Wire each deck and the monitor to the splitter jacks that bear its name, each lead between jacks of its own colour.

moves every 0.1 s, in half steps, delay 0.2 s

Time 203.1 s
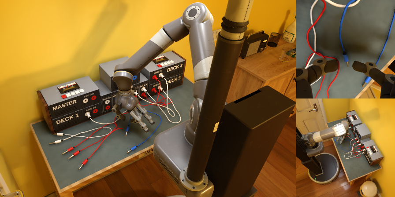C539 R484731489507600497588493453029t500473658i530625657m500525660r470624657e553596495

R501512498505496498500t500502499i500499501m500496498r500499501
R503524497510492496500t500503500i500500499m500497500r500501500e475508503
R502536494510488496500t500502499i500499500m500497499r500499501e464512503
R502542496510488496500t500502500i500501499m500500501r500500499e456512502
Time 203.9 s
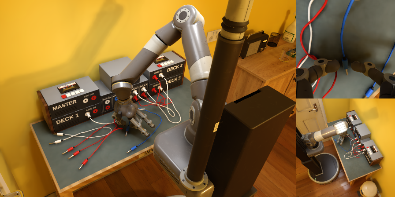C539 R485741488510599506592493461022t500475657i530625657m500521660r470621660e543601497

R500506500r500504497e497504503
R500502500e499502502
Rr500503497
Rr500501499
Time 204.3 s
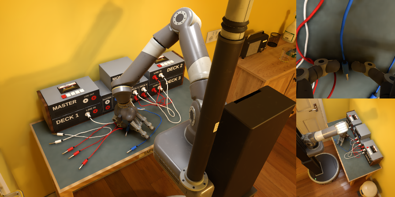C539 R485744489511599507592493461024t500476658i530625657m500522660r470623658e542602497

Rt500504500m500496500
Rt500505500
Rm500496500
Rt500504500m500496500
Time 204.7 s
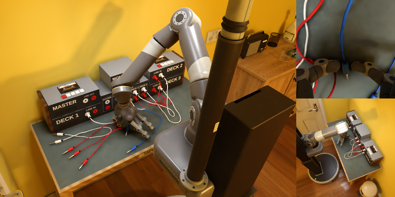C539 R485744489511599507592493461019t500478658i530625657m500520660r470625657e542602497

Rm500496500
Rt500503500m500496500
Rt500499500m500499500
Rt500505497i500498501m500491495r500497503
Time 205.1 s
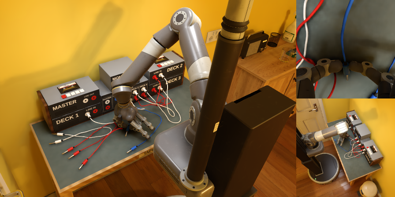C539 R485744489511599507592493461012t500481658i530625657m500516660r470625657e542602497

Rt500511493i500495504m500480488r500493506
Rt500517489i500493506m500474482r500493506
Ri500492506m500476484r500492506
R500498500t500517490i500492506m500475484r500492506
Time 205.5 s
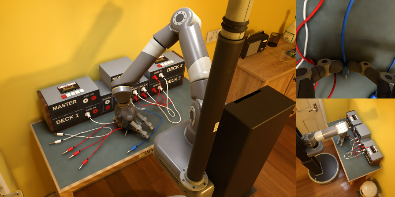C539 R485744489511599507592493461008t500482657i530621660m500513658r470621660e542602497

R500496500i500492506r500492506
R500496500i500492505r500492505
Ri500492505r500492505
Ri500492505r500492505
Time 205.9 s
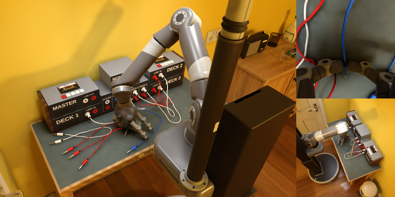C539 R485743489511599507592493461007t500483656i530611668m500513658r470611668e543602497

Ri500492505r500492505
R500498500i500492505r500492504
R500496500
R500492500
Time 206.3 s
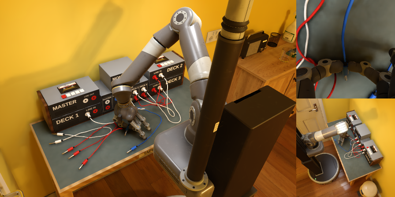C539 R485743489511599507592493461007t500483656i530601674m500513658r470601674e543602497

R500482500r500496502
R500472500
R503460503500506500500
R503452508497514501500
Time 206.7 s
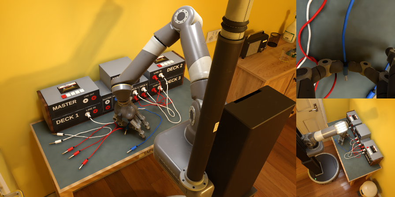C539 R485739489510599507592493461007t500483656i530598675m500513658r470596676e544599496

R508448518497528501500
R511448526497542501500
R515454532497554501500e541482489
R517460537499562502500e542486491
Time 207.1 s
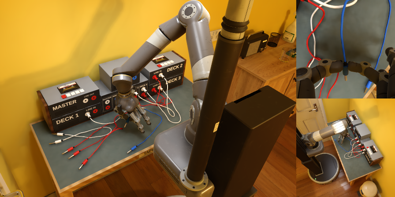C539 R486728492511599504582494442007t500483656i530598675m500513658r470595677e551592492

R520462541498566504500
R519460542498568504500
R518462540499568502500
R518462540499566502500
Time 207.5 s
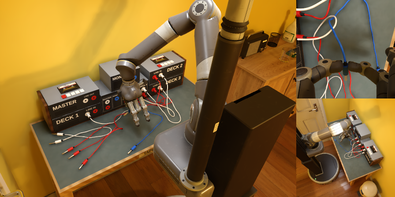C539 R490719501509600498544494410007t500483656i530598675m500513658r470595677e560588489

R518462540498566504500e534486486
R520460541498566504500e532486485
R520462541501566503500e525480480
R518462540501566503500e520478478
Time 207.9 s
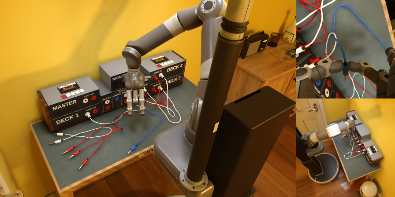C539 R495710509504600494493494400007t500483656i530598675m500513658r470595677e567584486

R519462538501564503500e516478476
R521460539504564502500e515478474
R519462538504566502500e511478474
R515464537501564503500
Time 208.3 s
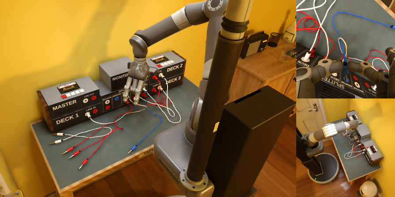C539 R499702518499600495445495416007t500483656i530598675m500513658r470595677e571579480

R509480536502550501500
R502500531502534501500
R495514522500516500500
R492518514500504500500
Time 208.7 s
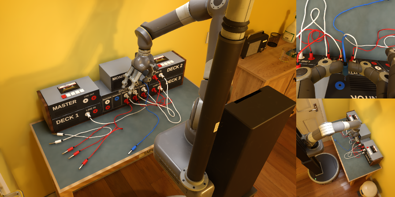C539 R501697526496600497417495444007t500483656i530598675m500513658r470595677e571577478

hold
R499504502
hold
hold
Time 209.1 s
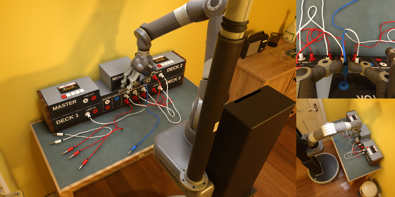C539 R500700528496600497416495446007t500483656i530598675m500513658r470595677e570579480

R500500500502500501500
R501502503507500503500
R502504505512502507500
R503504508511502509500
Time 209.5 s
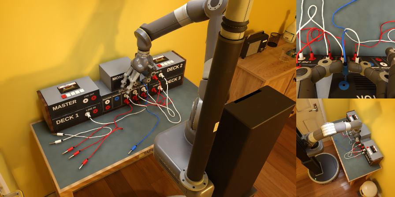C539 R500700528495600499416495445007t500483656i530598675m500513658r470595677e570578479

R501502507507500505500
R496500509
R493500508
R494500508
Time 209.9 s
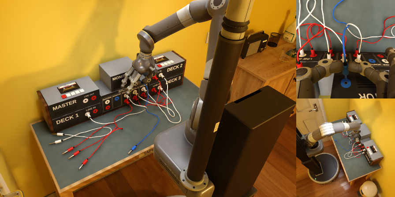C539 R500701530491599505416495446007t500483656i530598675m500513658r470595677e572577478

R494500508
R494500508
R495500507
R495500507
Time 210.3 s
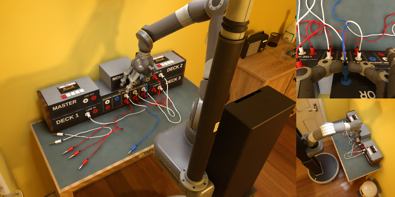C539 R498701532491599505416495446007t500483656i530598675m500513658r470595677e571578479

R495500507
R495500507
R497498507
hold
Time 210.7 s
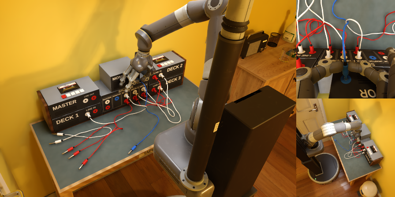C539 R497701533491599505416495446007t500483656i530598675m500513658r470595677e570579480

hold
R498500504t500518489m500473483
Rm500472481
R498498506t500519488m500471481
R495496507500498500500
hold
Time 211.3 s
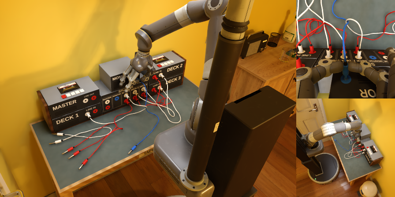C539 R498701533491599505416495446007t500484656i530598675m500514658r470595677e570579480

hold
hold
R497498507502498501500t500510495m500484492
R497498507504496502500t500501500m500499500
R498498506505494504500t500498500m500501500
